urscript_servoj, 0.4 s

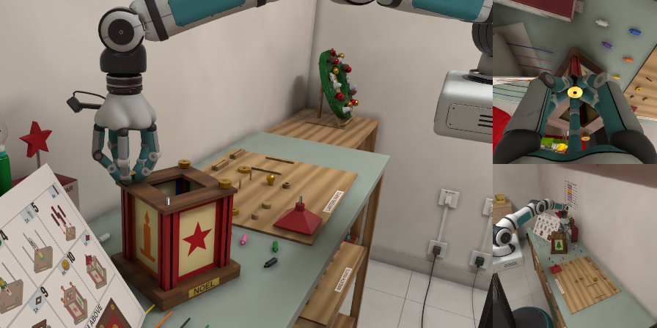R joints -36 72 40 0 70 168, 658 429 205, -1 -1 -100, -67 -74 2, 23, tips 0 -18 146, 18 -6 146, 11 16 146, -12 16 146, -18 -6 146. Torso joints 830. Base. Camera 154 1086 526, 36 -87 -34, -91 -40 6
servoj([-0.6216, 1.2518, 0.6931, -0.0022, 1.2141, 2.9235])
rq_move(218)
set_thumb([0.000, -0.018, 0.146])
set_index([0.018, -0.006, 0.146])
set_middle([0.011, 0.016, 0.146])
set_ring([-0.012, 0.016, 0.146])
set_little([-0.018, -0.006, 0.146])
set_torso([0.830])
set_base([0.000, 0.000, 0.0000])

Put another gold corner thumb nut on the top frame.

servoj([-0.6239, 1.2512, 0.6907, -0.0074, 1.2191, 2.3178])
rq_move(196)
set_thumb([0.000, -0.027, 0.146])
set_index([0.024, -0.008, 0.146])
set_middle([0.016, 0.022, 0.146])
set_ring([-0.016, 0.021, 0.146])
set_little([-0.026, -0.008, 0.146])
set_base([0.000, 0.000, 0.0003])
